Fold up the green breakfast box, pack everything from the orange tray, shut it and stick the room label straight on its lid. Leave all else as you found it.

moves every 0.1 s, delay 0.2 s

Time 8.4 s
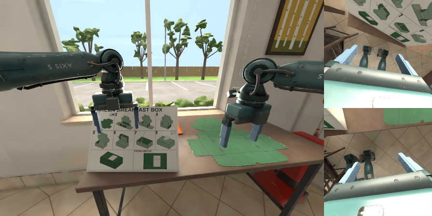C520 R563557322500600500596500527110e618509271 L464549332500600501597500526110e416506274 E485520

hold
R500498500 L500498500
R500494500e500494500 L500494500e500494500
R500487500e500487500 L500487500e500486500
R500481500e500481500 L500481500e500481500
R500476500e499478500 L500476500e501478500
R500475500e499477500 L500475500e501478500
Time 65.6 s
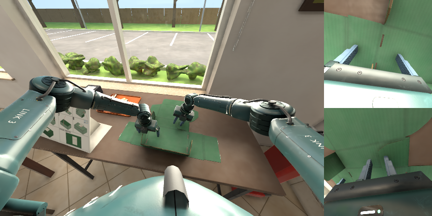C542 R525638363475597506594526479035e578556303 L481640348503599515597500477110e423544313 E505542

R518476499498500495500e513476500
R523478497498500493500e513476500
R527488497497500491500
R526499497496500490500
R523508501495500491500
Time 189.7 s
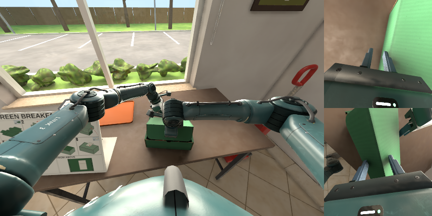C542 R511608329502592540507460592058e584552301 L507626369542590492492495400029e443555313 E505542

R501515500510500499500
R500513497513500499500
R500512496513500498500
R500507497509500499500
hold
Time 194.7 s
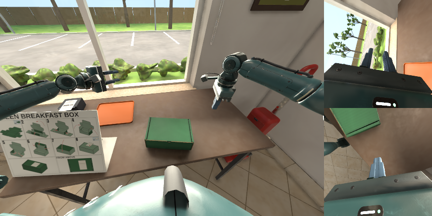C542 R565589348499600500515500599000e609541288 L443562382559521578500597474030e376547272 E505542

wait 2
B500502500
B501505502
B501509503
B502513505
B502516506
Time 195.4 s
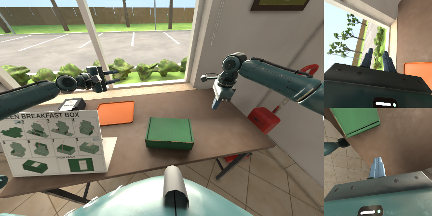C542 R564589348499600500515500599000e609541288 L444562382559521578500597474030e376547272 E505542

B502519507
R500500501 B502523508
B503526509
B504529510
B504532511
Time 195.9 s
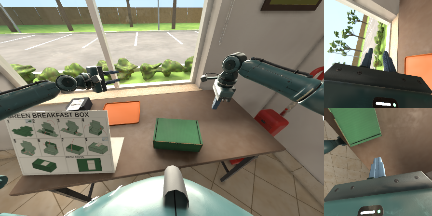C542 R564589348499600500515500599000e609541288 L444562382559521578500597474030e376547272 E505542

B504534513
B504535513
B504536513
B504538514
B505539515
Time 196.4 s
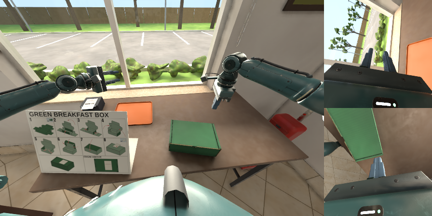C542 R565589348500600500515500599000e610541288 L444562382559521578500597474030e376547272 E505542

B505540514
B505540514
B504540514
B504539515
B504538514
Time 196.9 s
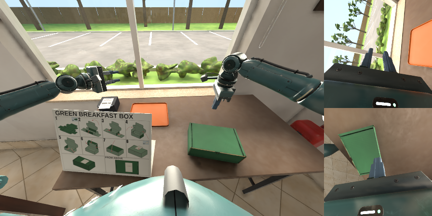C542 R565589348500600500515500599000e607541289 L444562382559521578500597474030e373547272 E505542

B505536513
B504534512
B504533512
B503531511
B503528510
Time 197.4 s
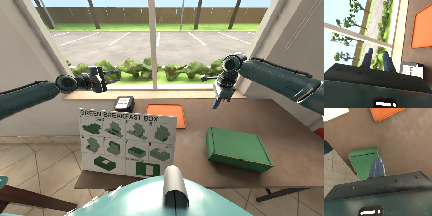C542 R565589348500600500515500599000e609541288 L444562382560521578500597474030e376547272 E505542

B503525509
B503522508
B503518507
B502514505
B501511504
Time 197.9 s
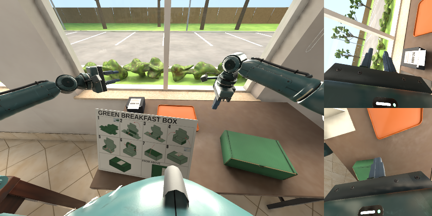C542 R565589348500600500515500599000e609541288 L444562382560521578500597474030e376547272 E505542

B501508503
hold
hold
hold
hold
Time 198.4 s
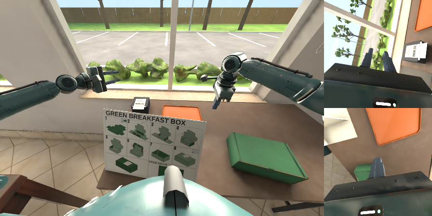C542 R565589348500600500515500599000e610541288 L444562382560521578500597474030e376547272 E505542

hold
hold
hold
L502519499500501500500
L503538499500502500500
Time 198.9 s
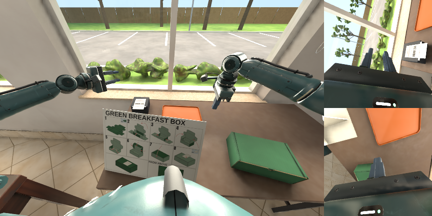C542 R565589348500600500515500599000e609541288 L444562382559521578500597474030e376547272 E505542

L504547498500502500500
L503545498500502500500
L503546497500502500500
L502546497
L502545497
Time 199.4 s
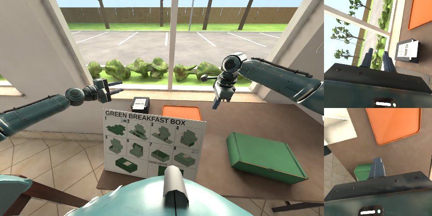C542 R565589348499600500515500599000e609541288 L445579381562521576499597474030e379560272 E505542

L502546497e518541491
L501546497e523544489
L501543497e524540489
L501527498e516524493
Le506509497
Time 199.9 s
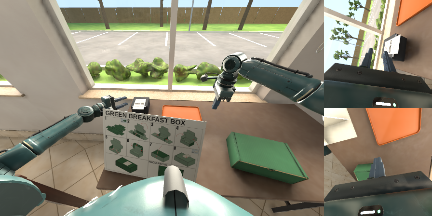C542 R565589348499600500515500599000e609541288 L446604379563521575499597474030e387582267 E505542

hold
hold
hold
L500500500
L503509501
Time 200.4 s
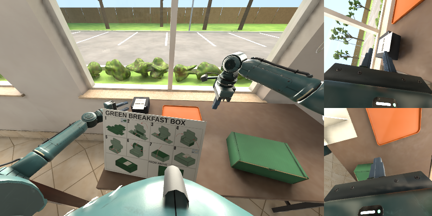C542 R565589348500600500515500599000e609541288 L447610379563521575499597474030e392588265 E505542

L508525504e523521501
L512532508
L513525510
L512513513
L512505514
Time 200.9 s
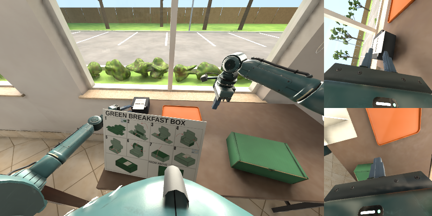C542 R565589348500600500515500599000e609541288 L450620381563521575499597474030e399595266 E505542

L509502510
L504500505
hold
hold
hold
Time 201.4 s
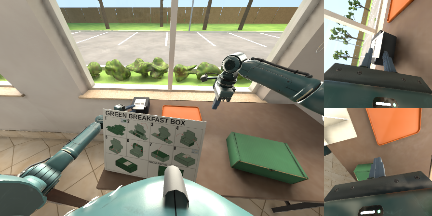C542 R565589348500600500515500599000e609541288 L454622386563521575499597474030e406597272 E505542

L500500500500500500470
L500499500
hold
L500498500
L500492500
L499486499
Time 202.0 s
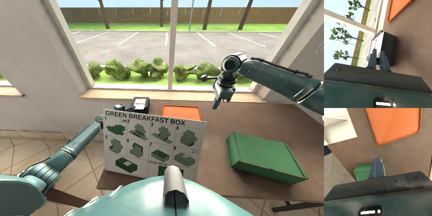C542 R565589348500600500515500599000e609541288 L454622386563521575499597474006e406597272 E505542

L496470496
L492457494e468473499
L490449494500501500500e464465500
L489447494
L489445493
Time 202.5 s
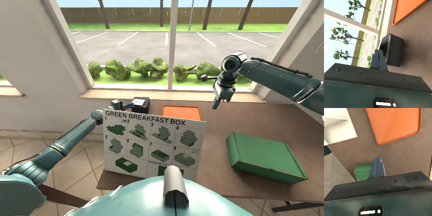C542 R565589348499600500515500599000e609541288 L453610385562521575499597474000e397590271 E505542

L489443493
L493444495e478460501
L496443496
L499443497
L501447497
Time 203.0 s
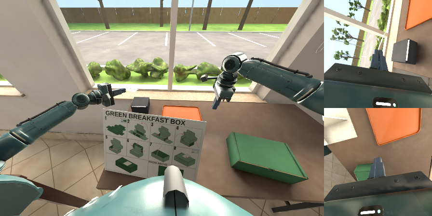C542 R565589348500600500515500599000e609541288 L447577381563521575499597474000e380565271 E505542

L501466498
hold
L500500500
hold
hold
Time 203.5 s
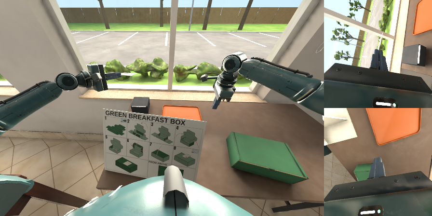C542 R565589348499600500515500599000e609541288 L447560380563521575498597474000e378558272 E505542

hold
hold
L501501500
hold
hold
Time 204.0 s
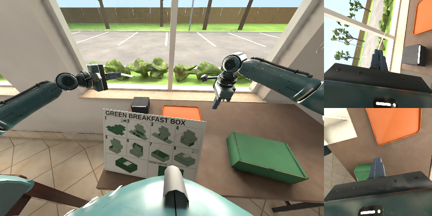C542 R565589348500600500515500599000e609541288 L447560380563521575499597474000e379559272 E505542

hold
B500499500
B498495499
B497490497
B495485495
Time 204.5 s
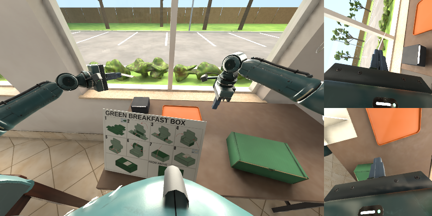C542 R565589348500600500515500599000e610541287 L447560380563521575499597474000e379559272 E505542

B493481494
B492476493
B491472492
B489469490
B488466489
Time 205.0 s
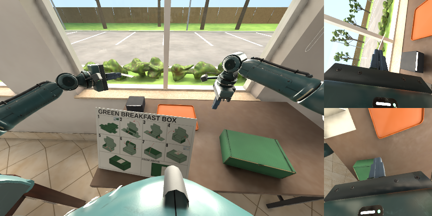C542 R565589348500600500515500599000e610541288 L447560380563521575499597474000e379559272 E505542

B488464489
B488463489
B487463489
B487463489
B487463489
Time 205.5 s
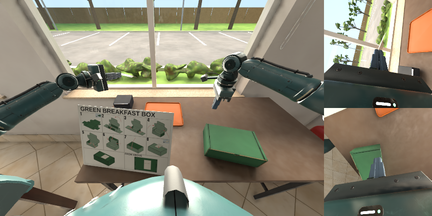C542 R565589348499600500515500599000e609541288 L447560380563521575499597474000e379559272 E505542

B488464489
B489467489
B490470491
B491473492
B492477493
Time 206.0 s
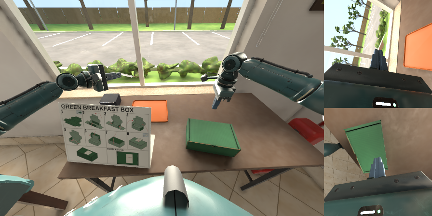C542 R564589348499600500515500599000e611541287 L447560380563521575499597474000e380559272 E505542

B494482494
B495487496
B497492498
hold
hold
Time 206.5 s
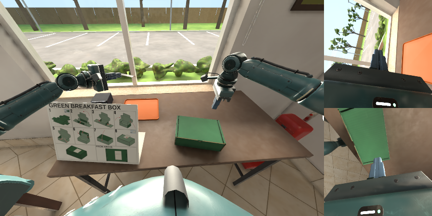C542 R564589348499600500515500599000e609541288 L447560380563521575499597474000e378559272 E505542

hold
L524500496
L550499492500501500500
L563498490
L561499490500501500500
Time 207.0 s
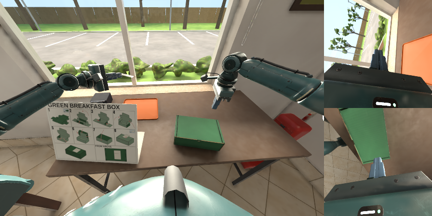C542 R565589348500600500515500599000e610541288 L454560379563521575499597474000e381559276 E505542

L560500489500501500500
L559501490500501500500
L560502490500501500500
L560504489500501500500
L559508487500502500500
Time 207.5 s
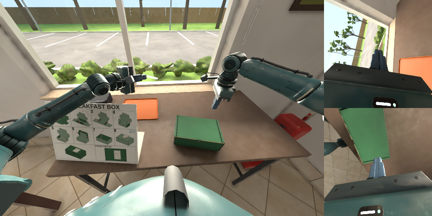C542 R565589348500600500515500599000e609541288 L483560375564521574498597474000e393568286 E505542

L557512486
L553519483500502500500e543528505
L549526479500503500500
L542533474500503500500
L537538470500503500500
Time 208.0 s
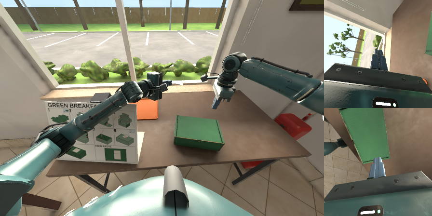C542 R565589348500600500515500599000e609541288 L514565368567521572497597474000e416582295 E505542

L532540467
L531540466500502499500
L532539465500502499500
L532538465500502500500
L533537464
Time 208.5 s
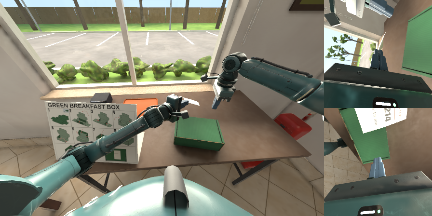C542 R565589348500600500515500599000e609541288 L534585352570521568496596474000e430598286 E505542

L532533466500501500500
L521520479
L507507493
hold
L499500500
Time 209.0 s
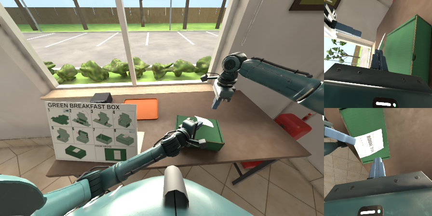C542 R565589348499600500515500599000e609541288 L550602336571521567496597474000e443609271 E505542

L500500500
L500502500500499497500
L500504501499497493500
L500504501498496491500
L499504501499496491500
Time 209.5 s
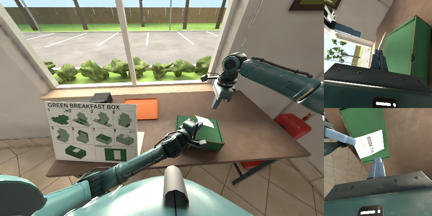C542 R565589348500600500515500599000e609541288 L549602335571520567497597474000e443610269 E505542

L499504501499496491500
L500505501499496492500
L500503501499497495500
hold
L499500500500500499500
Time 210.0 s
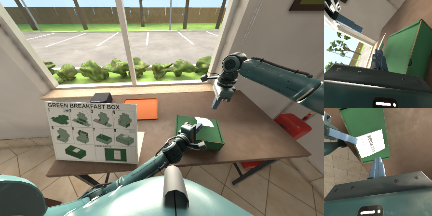C542 R565589348500600500515500599000e609541288 L549605336569510572515595472000e448614258 E505542

hold
L500500500
hold
hold
L500499500
hold
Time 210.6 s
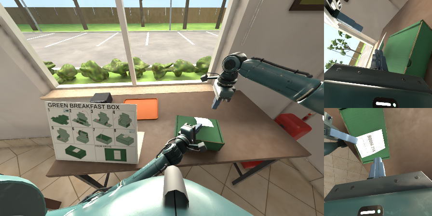C542 R565589348500600500515500599000e609541288 L549605336568509572517595472000e449614256 E505542

L501499500
hold
hold
hold
R497511501 L499506499
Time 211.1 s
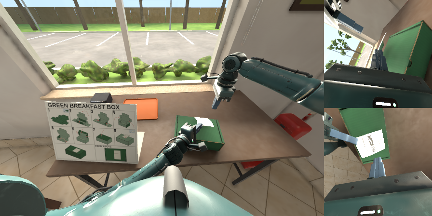C542 R565589348500600500515500599000e609541288 L550605336568509572517595472000e450614256 E505542

R494522503 L499512497500500501500
R493528504 L499515496500501503500e494501500
R493527504 L499515496501502505500
R492528503 L499515496501503508500
R492527504 L500515496501504509500
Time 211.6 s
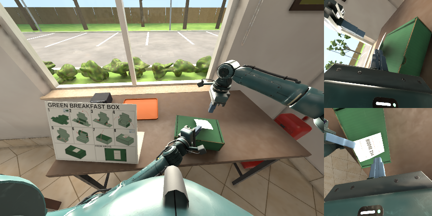C542 R562598349499600500515500599000e608545289 L549609335569511572514595472000e449614255 E505542

R493527504500500499500 L499514497502504510500
R493527503 L499514497501503509500
R493526503 L499509498501502506500
R494525503
R497520502
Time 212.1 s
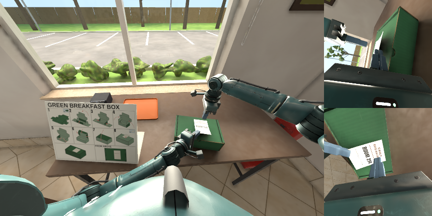C542 R558612351500600499515501599000e604551291 L549617333570520568497597474000e443613261 E505542

R499515501e498503500
R500513500
R500511500
R500508500
R500506500
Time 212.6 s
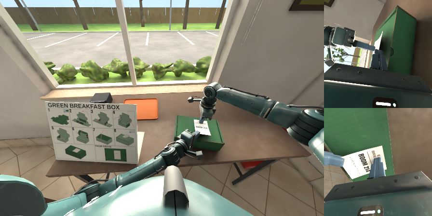C542 R557622351500600500515500599000e601555292 L549617333570521568496597475000e443613262 E505542

hold
R500506500500500500500
L501500500500500500512
hold
hold
